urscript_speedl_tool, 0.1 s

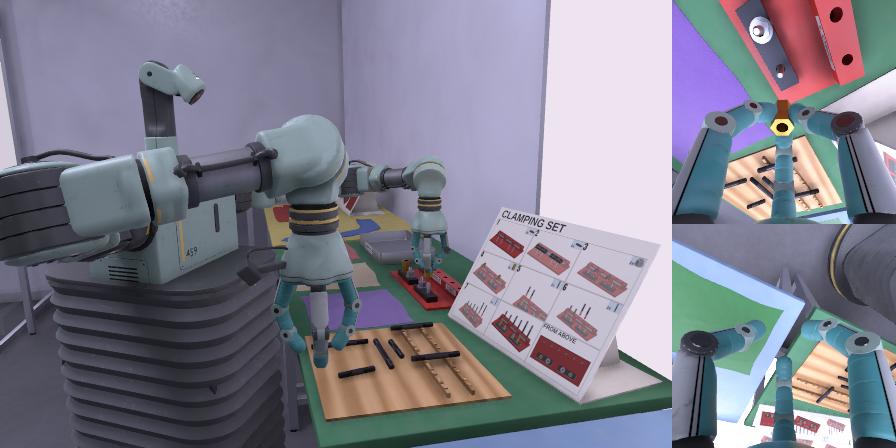R -30 275 578, 0 100 0, -9 0 100, 40, tips 0 -29 147, 24 14 147, -24 14 147. L 230 376 1236, 0 100 0, 97 0 22, 13, tips 0 13 146, 13 -8 146, -13 -7 146. Base. Camera 486, -1 20 98, 100 3 0

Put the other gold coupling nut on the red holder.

speedl(in_tool([-0.001, 0.003, -0.001, 0.00, 0.00, 0.00]), a=5) # right
rq_move(183) # right
set_thumb([0.000, 0.000, 0.000]) # right
set_index([0.000, 0.000, 0.000]) # right
set_middle([0.000, 0.000, 0.000]) # right
speedl(in_tool([0.046, 0.030, 0.035, 0.00, -0.01, -0.07]), a=5) # left
rq_move(255) # left
set_thumb([0.000, 0.000, 0.000]) # left
set_index([0.000, 0.000, 0.000]) # left
set_middle([0.000, 0.000, 0.000]) # left
set_base([0.000, 0.000, 0.00])
